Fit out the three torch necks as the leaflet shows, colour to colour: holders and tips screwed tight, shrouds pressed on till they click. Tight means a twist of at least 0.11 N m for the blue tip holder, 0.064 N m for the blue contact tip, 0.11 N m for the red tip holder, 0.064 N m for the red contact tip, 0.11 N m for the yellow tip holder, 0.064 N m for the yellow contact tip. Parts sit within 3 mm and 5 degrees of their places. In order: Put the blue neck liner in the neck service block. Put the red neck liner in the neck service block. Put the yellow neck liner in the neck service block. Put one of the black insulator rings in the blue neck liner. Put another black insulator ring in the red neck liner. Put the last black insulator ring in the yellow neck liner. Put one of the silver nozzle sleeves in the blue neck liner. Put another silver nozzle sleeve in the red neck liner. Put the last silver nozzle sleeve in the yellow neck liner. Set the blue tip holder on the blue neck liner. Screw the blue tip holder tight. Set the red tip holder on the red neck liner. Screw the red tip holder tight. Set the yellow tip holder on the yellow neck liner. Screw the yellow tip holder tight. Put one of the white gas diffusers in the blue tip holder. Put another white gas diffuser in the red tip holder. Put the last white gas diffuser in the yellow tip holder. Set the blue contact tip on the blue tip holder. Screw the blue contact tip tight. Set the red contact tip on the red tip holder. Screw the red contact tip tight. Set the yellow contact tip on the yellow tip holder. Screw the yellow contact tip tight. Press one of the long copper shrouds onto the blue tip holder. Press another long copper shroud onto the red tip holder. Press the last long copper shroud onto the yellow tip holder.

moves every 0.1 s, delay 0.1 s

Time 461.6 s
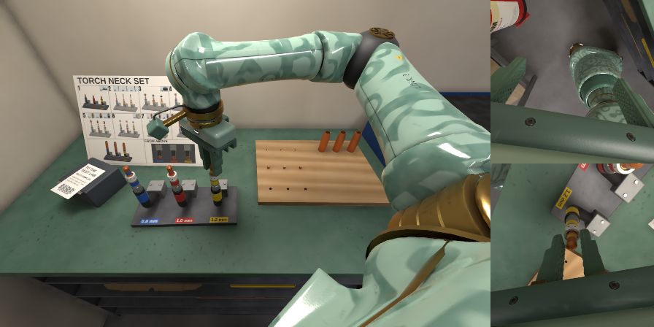C544 R486581330499600499419499559021e558529345 L402557239500600500576500565110e389515169 E460544

R500500500500445500500
R500500500500445501500
R500499500500445501500
R501499500500445500500
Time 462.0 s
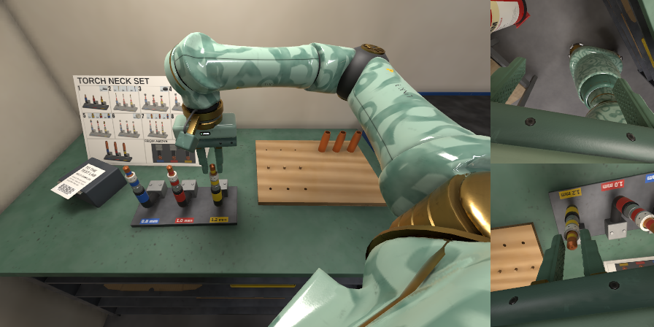C544 R486581330499600499402498482021e557535346 L402557239500600500576500565110e390515169 E460544

R500500499501445500500
R500500499501445500500
R500500500500445500500
R500500500500445500500
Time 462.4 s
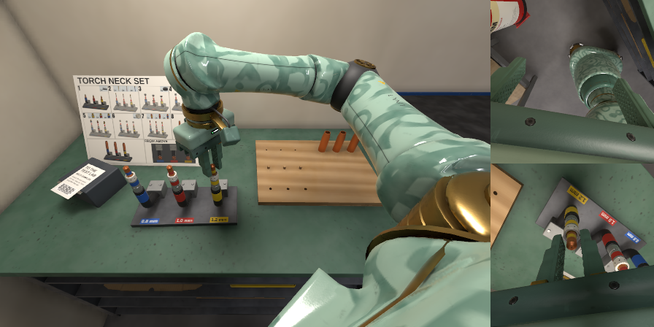C544 R486581330499600499444499417021e556541346 L402557239500600500576500565110e390515169 E460544

R500500500500445500500
R500499499500444500500
R500499499500444500500
R501500500500448500500e497511499
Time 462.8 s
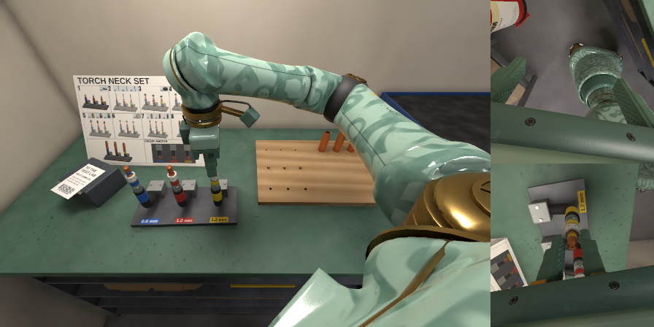C544 R486581330499600499520499402021e554547346 L402557239500600500576500565110e390515169 E460544

R501500500500465500500
R500500499500488500479
R500500499500518500500
R500500500500542500500
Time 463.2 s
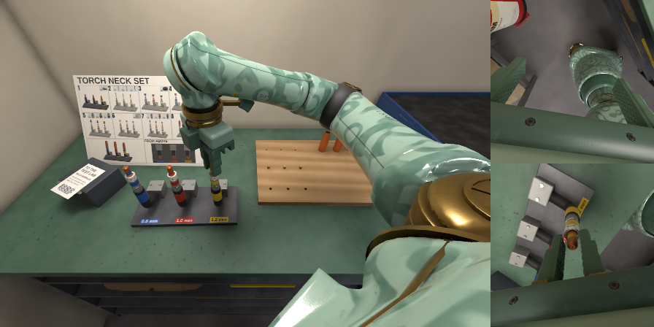C544 R486580329499600499565500424011e553550345 L402557239500600500576500565110e390514169 E460544

R500500500500554500500
R501500500500556500500
R501500500500555500500
R501500500500556500500
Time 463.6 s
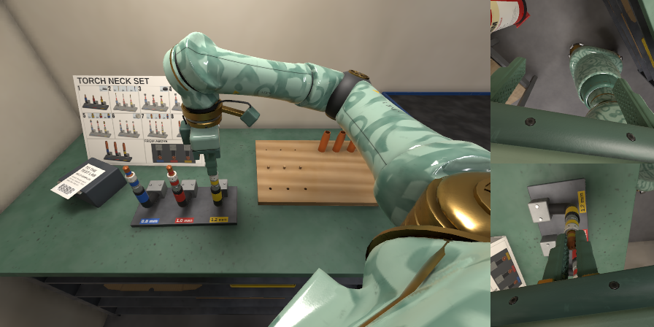C544 R486581330499600499503499400011e555544346 L402557239500600500576500565110e389514169 E460544

R501500499500556500500
R500500499500556500500
R500500499499556500500
R501500499499556500500
